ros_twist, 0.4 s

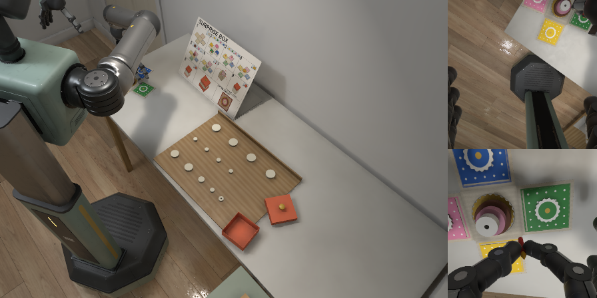R 566 14 100, -1 -1 -100, -30 -95 1, 0, tips 0 -10 144, 23 78 144, 0 8 146, -23 78 145. L 449 184 396, 0 0 -100, 0 -100 0, 126, tips 0 76 145, 23 -74 147, 0 -74 147, -23 -74 147. Base. Camera -494 -779 1252, 55 17 -82, 31 -95 1

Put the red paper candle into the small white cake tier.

right_twist: {linear: {x: 0.057, y: 0.097, z: 0.004}, angular: {x: 0.02, y: 0.01, z: 0.06}}
right_gripper: {position: 0.000}
right_thumb: {thumb_x: 0.000, thumb_y: 0.000, thumb_z: 0.000}
right_index: {index_x: 0.000, index_y: 0.000, index_z: 0.000}
right_middle: {middle_x: 0.000, middle_y: 0.000, middle_z: 0.000}
right_ring: {ring_x: 0.000, ring_y: 0.000, ring_z: 0.000}
left_twist: {linear: {x: 0.000, y: 0.001, z: 0.000}, angular: {x: 0.00, y: 0.00, z: 0.00}}
left_gripper: {position: 0.126}
left_thumb: {thumb_x: 0.000, thumb_y: 0.000, thumb_z: 0.000}
left_index: {index_x: 0.000, index_y: 0.000, index_z: 0.000}
left_middle: {middle_x: 0.000, middle_y: 0.000, middle_z: 0.000}
left_ring: {ring_x: 0.000, ring_y: 0.000, ring_z: 0.000}
cmd_vel: {linear: {x: 0.000, y: 0.000}, angular: {z: 0.000}}
